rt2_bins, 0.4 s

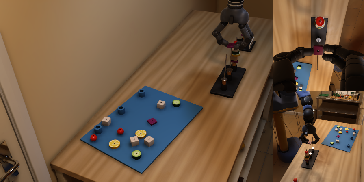R 86 -1064 183, 0 0 -100, -83 56 0, 25, tips 0 -25 159, 15 23 160, -15 23 160. Base. Camera 545 177 897, -3 -81 -58, -99 9 -8

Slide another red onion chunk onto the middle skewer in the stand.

0 127 127 96 128 128 128 237 128 128 128 128 128 128 128 128 128 128 128 128
